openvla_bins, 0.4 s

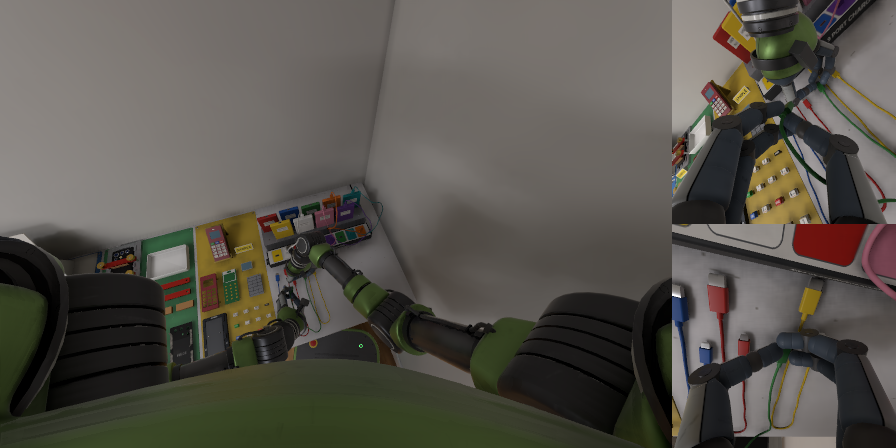R -124 197 961, 6 44 90, 83 -52 20, 0, tips 0 -10 128, 12 2 129, -12 11 131. L -153 229 811, -23 -43 88, 76 49 43, 0, tips 0 7 142, 12 -8 146, -12 7 142. Base. Head 3 62. Camera 953, 0 -47 -88

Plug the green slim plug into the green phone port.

129 127 120 128 128 128 0 128 128 128 128 128 128 128 128 128 128 128 128 128 128 128 0 128 128 128 128 128 128 128 128 128 128 128 128 128 128
